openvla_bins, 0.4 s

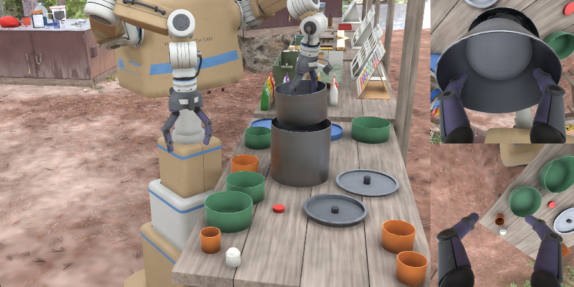R -71 0 1315, 4 93 36, 90 -19 40, 86, tips 0 -51 146, 0 51 147. L 276 -150 1595, -8 85 51, -68 33 -65, 123, tips 0 66 147, 0 -74 145. Base. Camera 722, -3 -93 -36

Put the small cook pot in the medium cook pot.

128 128 128 128 128 128 173 128 128 128 128 128 128 128 157 139 130 127 130 255 128 128 128 128 125 126 128 128 128
